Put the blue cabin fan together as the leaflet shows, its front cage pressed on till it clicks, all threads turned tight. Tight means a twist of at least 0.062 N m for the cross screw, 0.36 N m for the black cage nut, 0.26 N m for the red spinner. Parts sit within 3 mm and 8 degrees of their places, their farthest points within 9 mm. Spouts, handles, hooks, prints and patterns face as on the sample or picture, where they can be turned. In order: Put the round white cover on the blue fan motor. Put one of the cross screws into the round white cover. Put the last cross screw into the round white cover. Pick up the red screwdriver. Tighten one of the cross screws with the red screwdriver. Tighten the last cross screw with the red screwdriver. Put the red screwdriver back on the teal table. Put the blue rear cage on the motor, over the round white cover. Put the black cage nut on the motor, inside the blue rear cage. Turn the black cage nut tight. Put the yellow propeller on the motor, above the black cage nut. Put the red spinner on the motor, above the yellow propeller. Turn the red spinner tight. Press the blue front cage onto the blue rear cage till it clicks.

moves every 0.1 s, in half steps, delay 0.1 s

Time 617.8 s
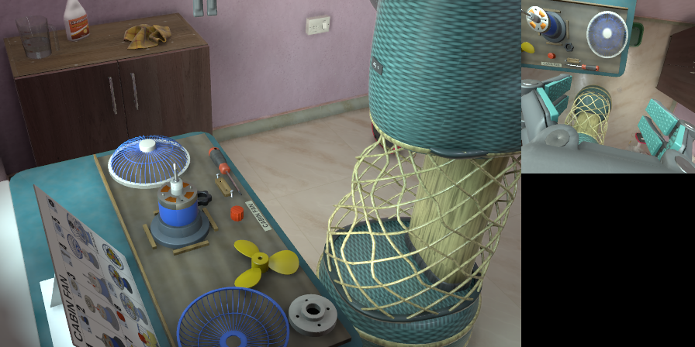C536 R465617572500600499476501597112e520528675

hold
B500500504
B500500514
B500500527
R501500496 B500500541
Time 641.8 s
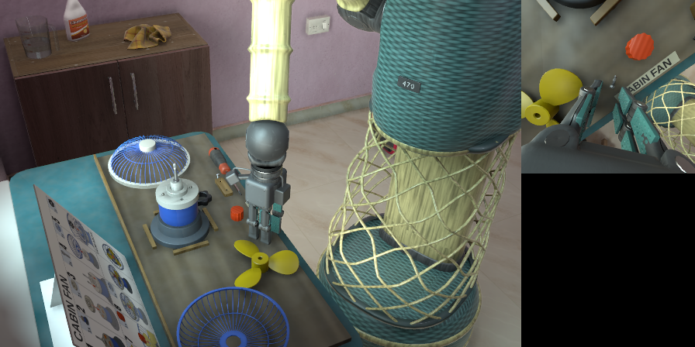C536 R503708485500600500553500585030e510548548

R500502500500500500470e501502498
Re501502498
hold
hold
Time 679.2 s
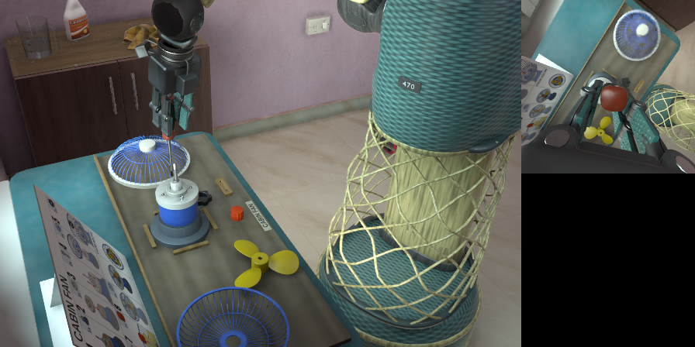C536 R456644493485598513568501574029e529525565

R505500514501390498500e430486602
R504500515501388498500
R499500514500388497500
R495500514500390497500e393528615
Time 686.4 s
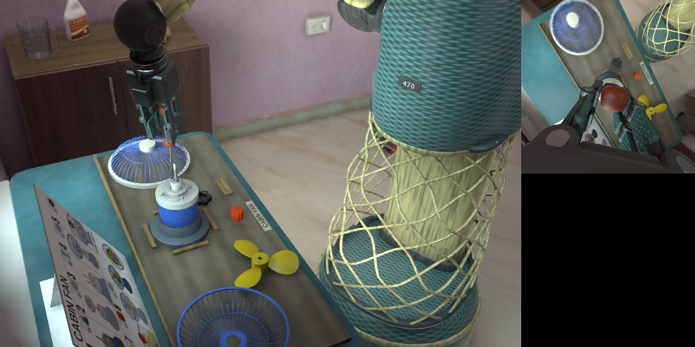C536 R452648492507598518593500464029e530535548

R499484502502494501500
R503476500502470501500
R508478499502442501500
R513488499500414500500e497474538
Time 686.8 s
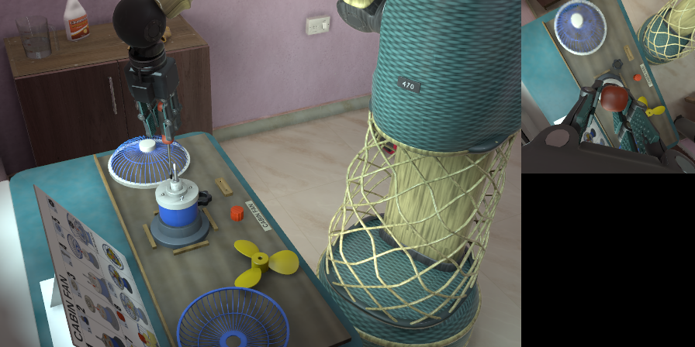C536 R452646492505598519596500473029e531534550

R514496501500398497500e487468552
R514498505500390497500e482466561
R512498507498390499500e475468568
R514498508498390499500e466470577
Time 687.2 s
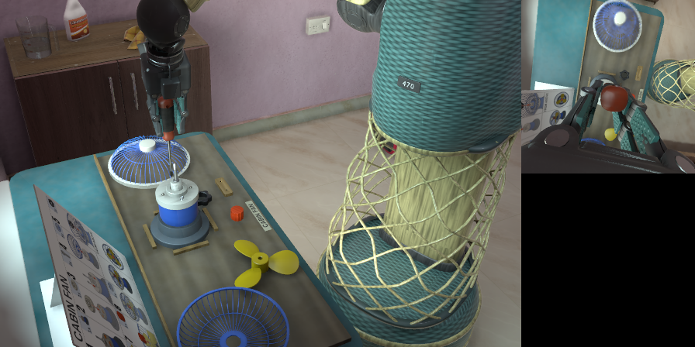C536 R455645493492598518591500542029e530528559

R512500511501390498500e454474586
R508500513501390498500e440482592
R505500514500390497500e428490601
R502500514500388497500e415502606
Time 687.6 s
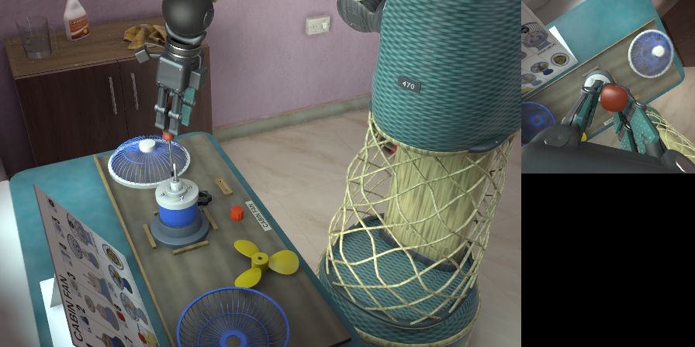C536 R457644495481598506531500595029e520523577

R499500514498388499500e404516611
R495500514498390499500e394534611
R493500512501390498500e388552609
R490500510501392498500e387568600
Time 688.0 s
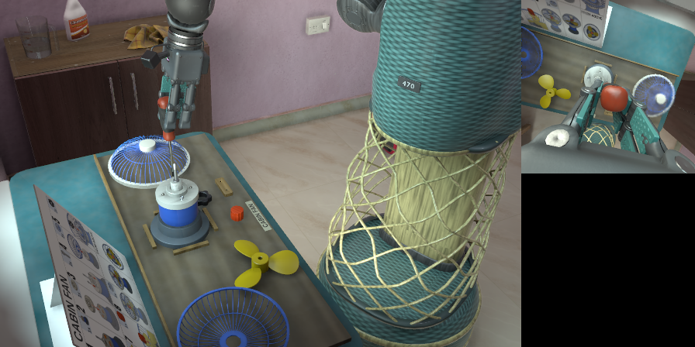C536 R457644498484598488442500581029e495529606

R490500507498394499500e390578588
R489502505498398499500e401584571
R489500502500398500500e413586555
R488500499501398498500e424586536
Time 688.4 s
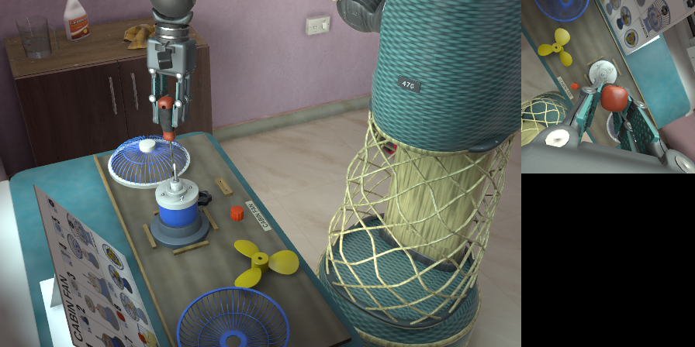C536 R455644500495598481403500526029e478541619

R487500498501400498500e436580520
R489502495498400499500e445574504
R490500493498400499500e454564491
R493500490500398500500e464556478
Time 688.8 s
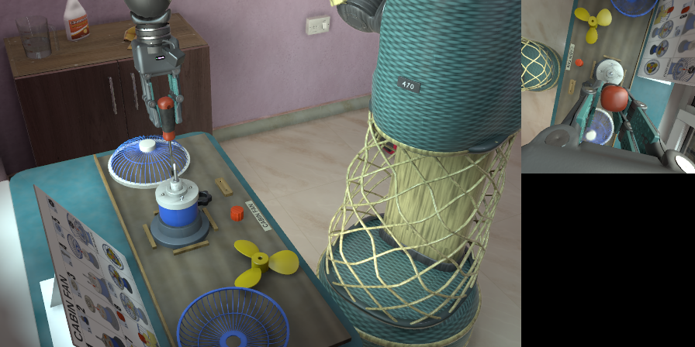C536 R452644499510598483412501453029e464558624

R492500487500396500500e470550466
R495500486500394500500e478544456
R498500486500394500500e484536454
R501500486500394500500e489530450
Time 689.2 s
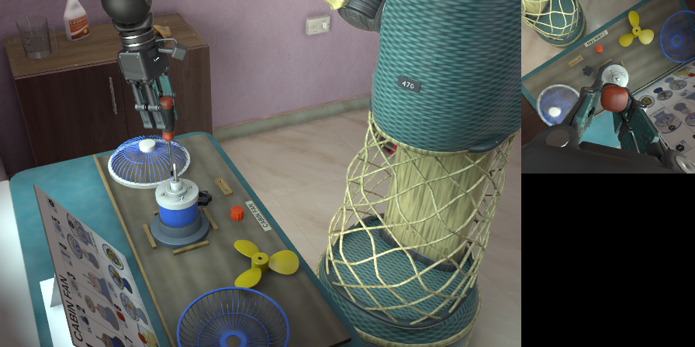C536 R449644497519598496479500402029e456571615

R503500485500392500500e492524450
R506500485500390500500e496520452
R508500486500390500500e499516454
R510498490501394498500e500514463
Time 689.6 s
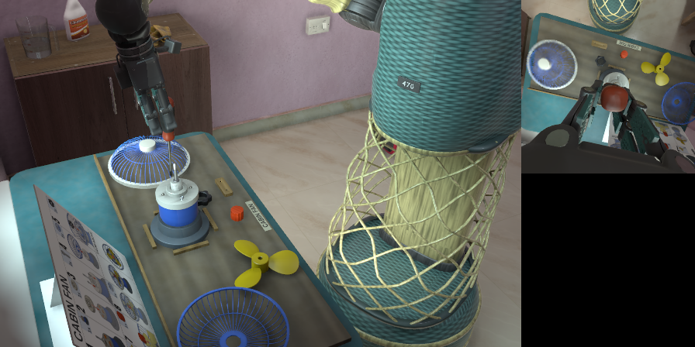C536 R450645494517598509548500412029e455575607

R510498493501410498500e500510473
R509498494500434500500e501506486
R507500498500466500500
hold
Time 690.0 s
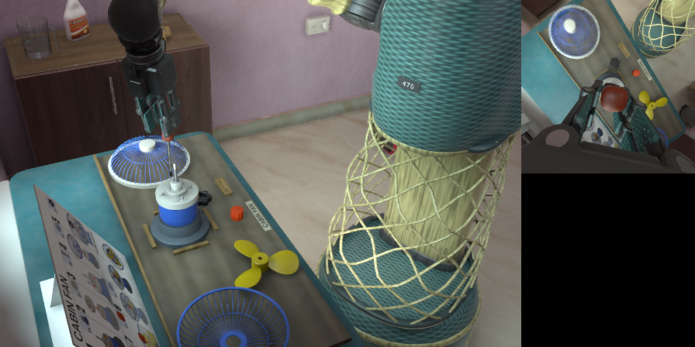C536 R452644492508598518591500460029e455577602

hold
R503506500
R504514501
R503514500
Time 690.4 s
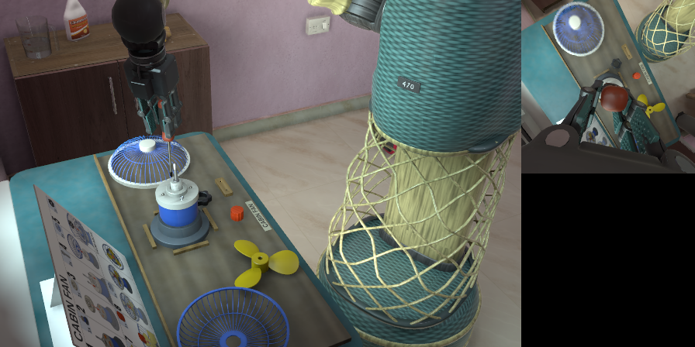C536 R452645492507598518593500464029e455578601

R501512498
R503510500
R502510501500504500500
R499508502500528500500
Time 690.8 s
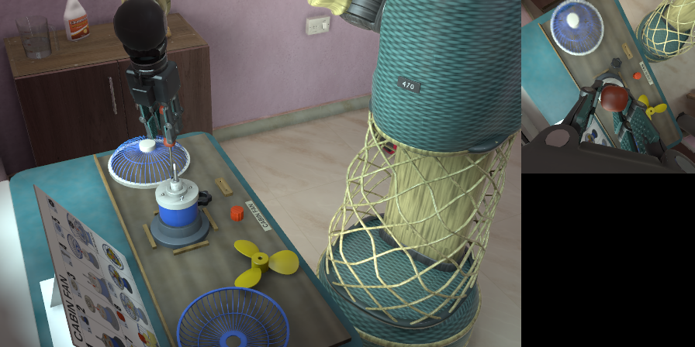C536 R452648492507598519593500464029e455579601

R495508504498558499500
R491508508498586499500e495498526
R490510510500606500500e496496536
R492510514500614500500e498490543
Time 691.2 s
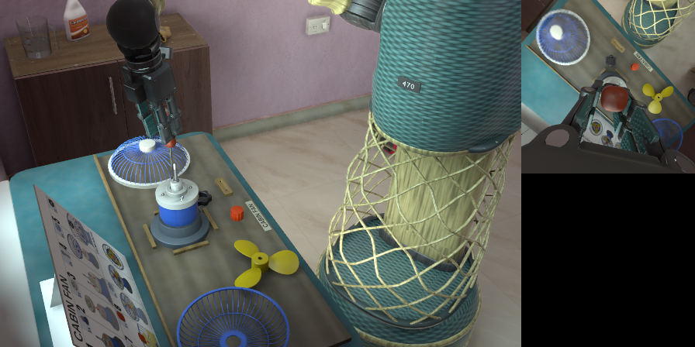C536 R451648493513598514573500431029e455577604

R495510514502614501500e502482548
R499510514502610501500e506478546
R501510516503608500500e510472544
R504510515503606500500e515468541
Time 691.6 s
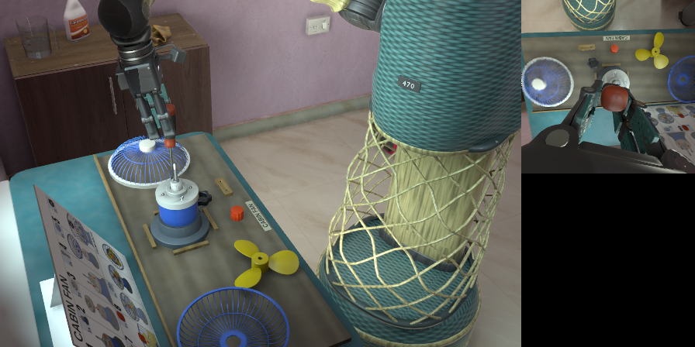C536 R450648496519598496489499401029e455572617

R507510515504604498500e520462534
R509510512504602498500e525454526
R510510510504602498500e532446514
R513510509505600496500e539440501
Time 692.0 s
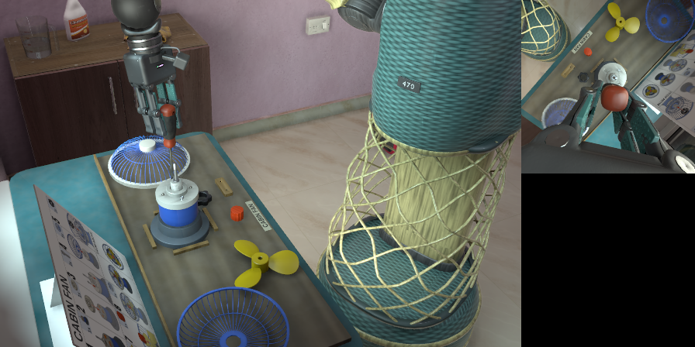C536 R451648498513598484430498429029e459565624

R514510508505602496500e547432487
R516510505505602496500e557426473
R516510502504602495500e568422455
R516510499504602495500e575420441
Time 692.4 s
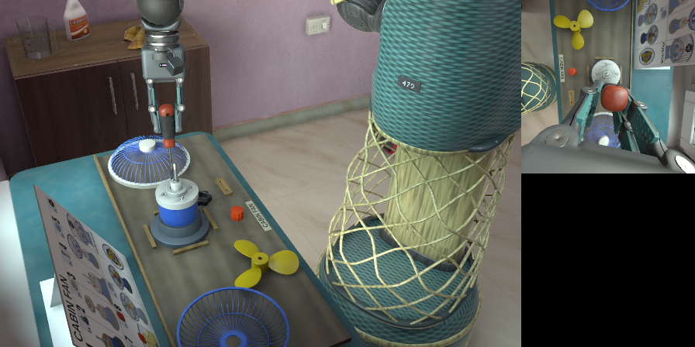C536 R453648499499598478400498496029e470550623

R515510496504604495500e584422426
R513510492504606495500
R512510491502600497500
R509510492502588497500e580458415
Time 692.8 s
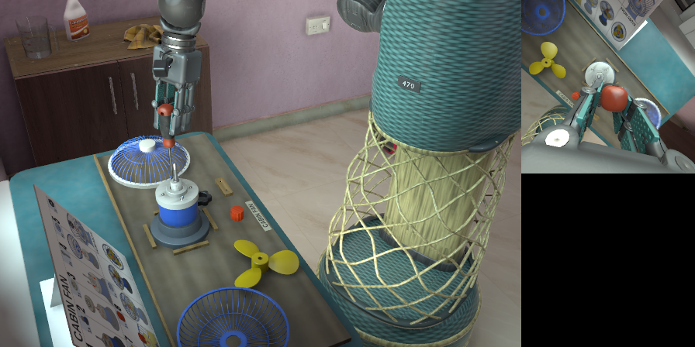C536 R456648499486598484425500566029e488533609

R506510495500566497500
R502510497500534497500
hold
hold
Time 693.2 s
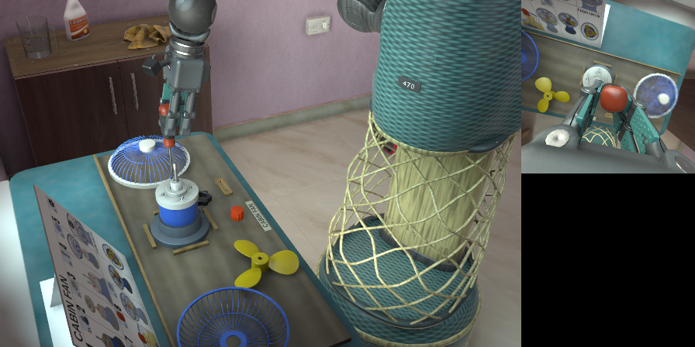C536 R457648497481598492463500593029e502526596

R501510498501522496500
R502510494500548497500
R503510490501568498500e552492429
R502510487503582500500e558498418
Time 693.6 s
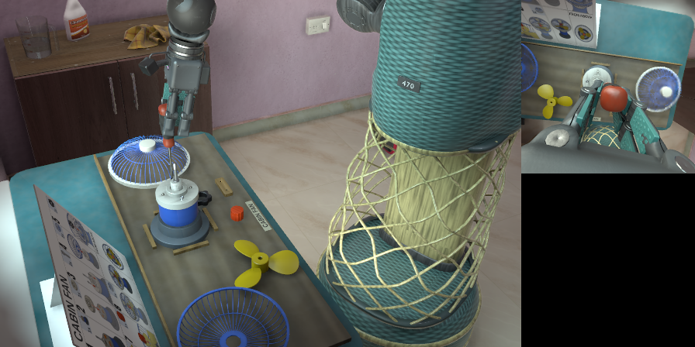C536 R457648497481598495479501598029e506525591

R498510489501588498500e556504417
R496510492500588500500e551508421
R495510494500576500500e541512434
R496510495502560501500e532512446
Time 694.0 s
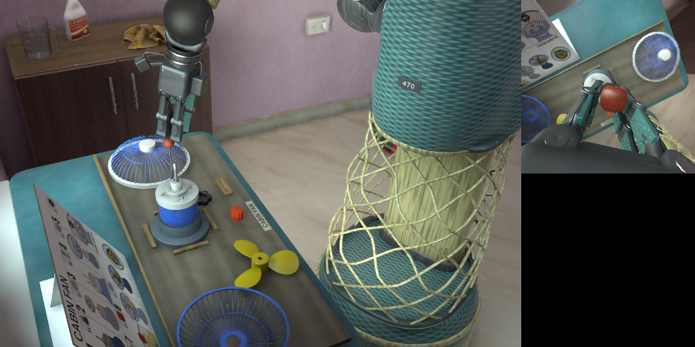C536 R457648494482598507539500592029e518524575

R498510499502536501500e518510466
Re506506485
R500510503
hold
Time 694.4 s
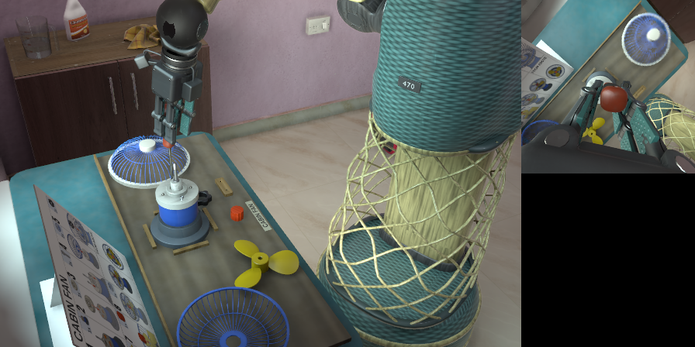C536 R456649493485598511563501578029e522526569

R499510502503506500500
R496510499502528501500
R494510498500556500500
R490510497502584501500e520524443
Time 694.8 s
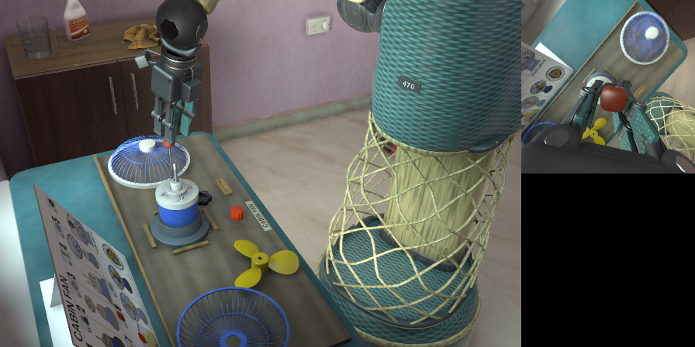C536 R456649493486598513569501573029e524526567

R488510496502602501500e519530437
R490510497502596501500e517530443
R493510500502576501500e515524456
R494510501502544504500e510514473
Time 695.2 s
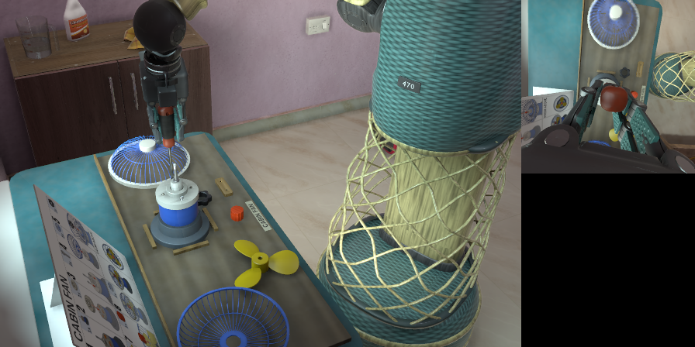C536 R454649492498598519598499518029e527531556

hold
hold
hold
R496498502500504503500
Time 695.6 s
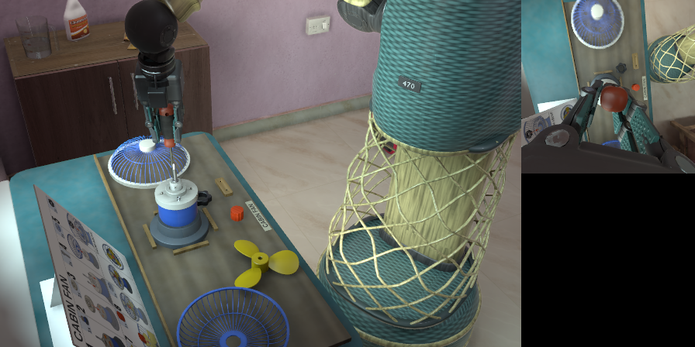C536 R454649492501598519600499500029e527533554

R499486502500500503500
R505476504500476503500
R514470505499446504500
R526482505499416502500e502468548
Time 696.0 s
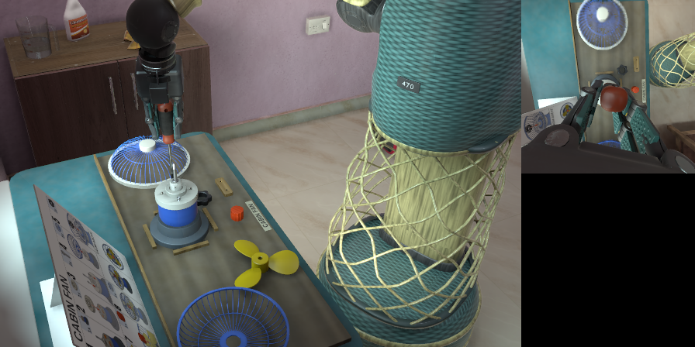C536 R454646492498598519599500512029e528531555

R528496506500398500500e487466565
R526502509501390498500e476468574
R525498511500388497500e464472583
R526498509500388497500e451478591
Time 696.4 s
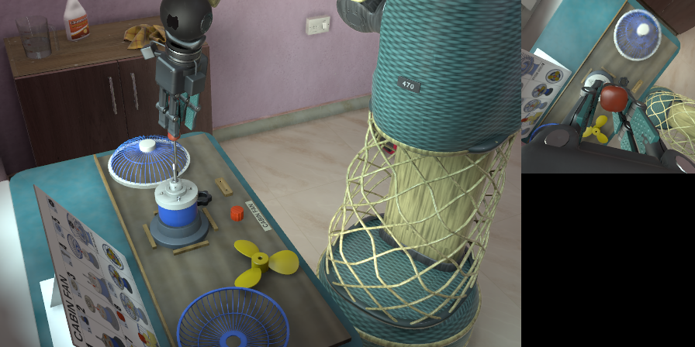C536 R460645494483598511555500583029e525523572

R521498508500390497500e437488595
R517500507500390497500e425500599
R512500507500388497500e411512601
R509500504500388500500e398528601
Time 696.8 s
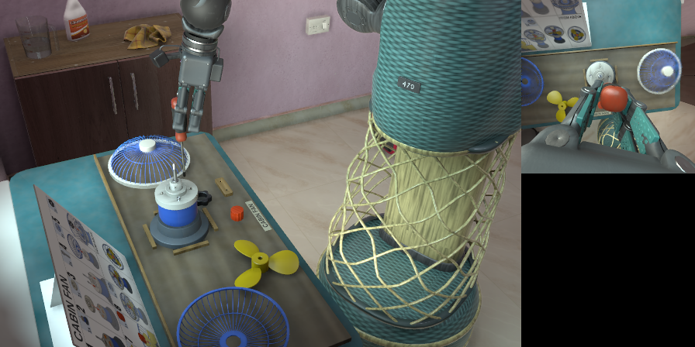C536 R464644495481598497486500599029e515521588

R506500502500390500500
R501502498500390497500
R498500496500392497500e386574580
R495500494498396499500
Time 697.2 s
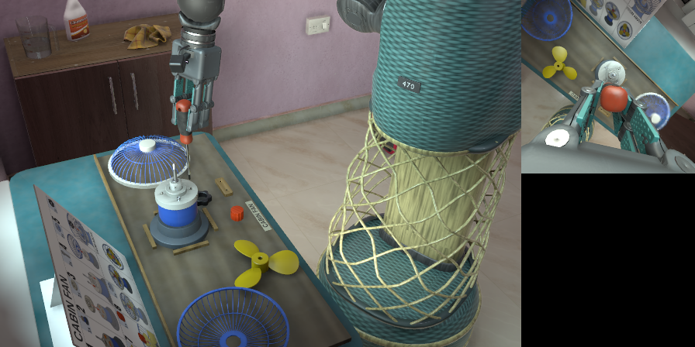C536 R465644496489598484417500556029e492530608

R492500491500398500500e406586547
R492500487500398500500e414588529
R492500484501398498500e426586513
R489500482500398497500e439578495
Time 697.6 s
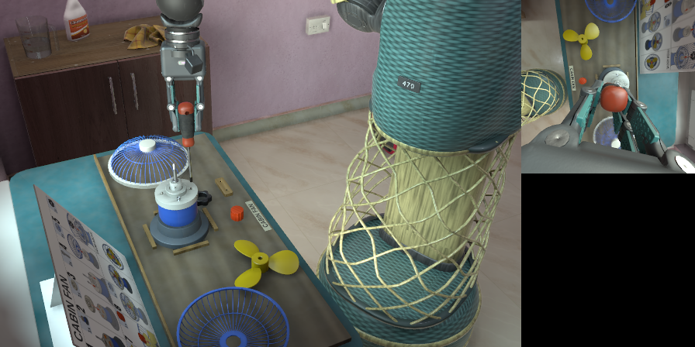C536 R463644493505598482403500474029e468552618

R488500479498398499500e451572482
R491500476500398500500e461562469
R492500474500398500500e469556458
R492498474500398500500e478548449
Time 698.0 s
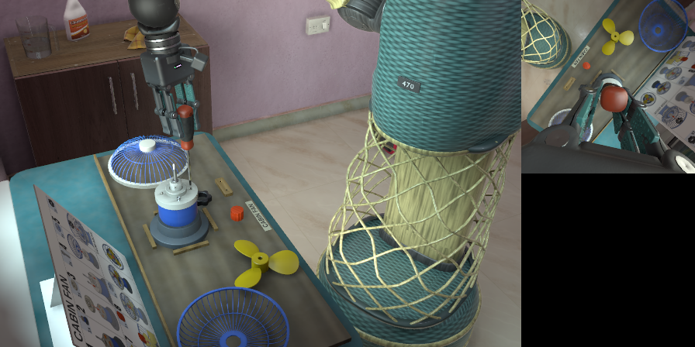C536 R460644490516598489440501420029e461564615

R492500474500396500500e485542442
R493500472498394499500e491538438
R495500474498392499500e496532438
R496500475500392500500e501528438
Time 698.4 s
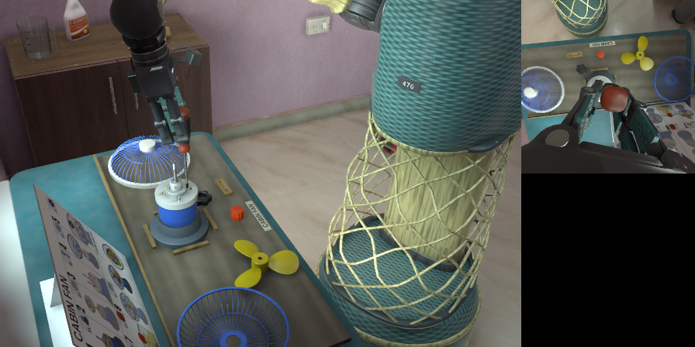C536 R458644484520598503513500401029e457573603

R498498476500392500500e503524442
R499498477500392500500e504520451
R499498484500404500500e504514464
R500500490500424500500e503508475
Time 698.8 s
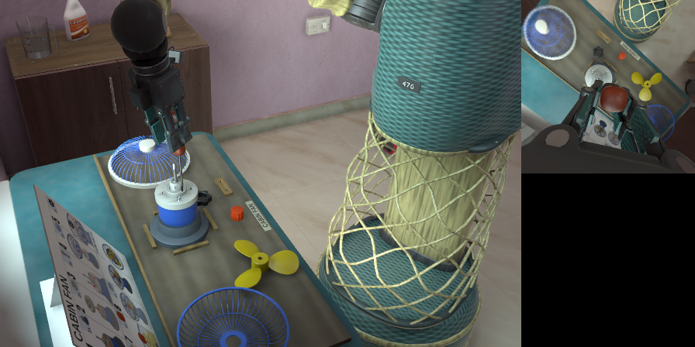C536 R457644479512598516580500440029e457578591

R501498496500456500500e501504488
hold
hold
R500500500
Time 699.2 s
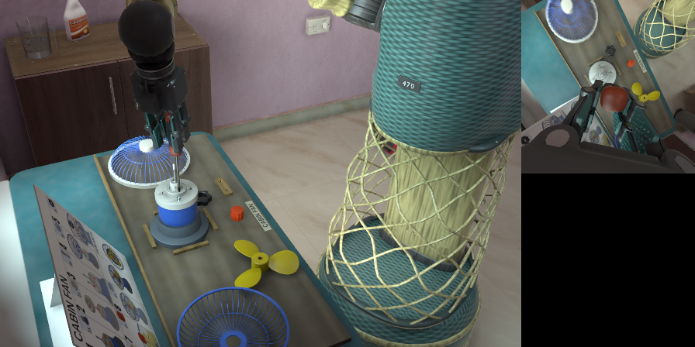C536 R457644478507598519593500464029e458580587

hold
R500508497
R498518499
R498520499
R500514500498500499500
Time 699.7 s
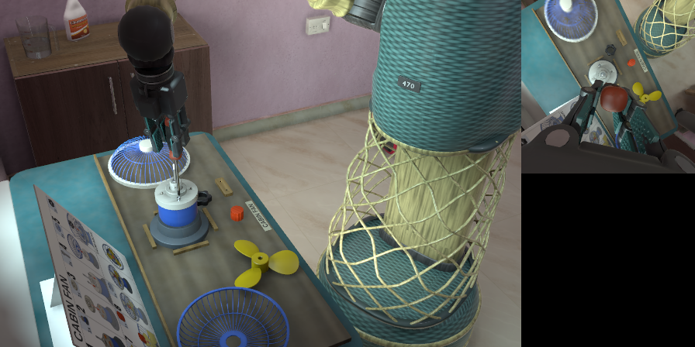C536 R457646478507598519593500464029e457581587

R501510498
R501510498500502500500
R498514499500524500500
R495516504498552499500
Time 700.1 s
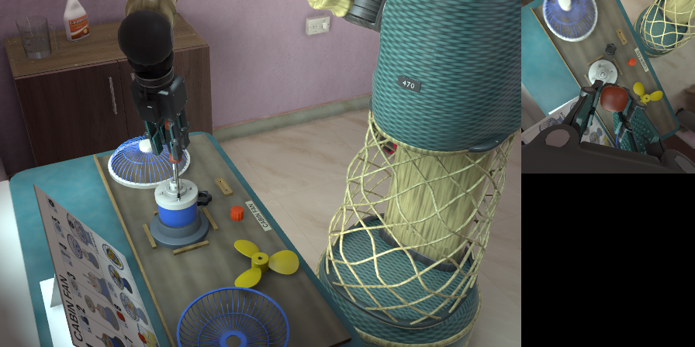C536 R457647478507598519592500461029e457581587

R491516508497580500500e491502528
R492516511497602500500e489500539
R493516512500610500500e491492546
R496516512500612500500e495482548
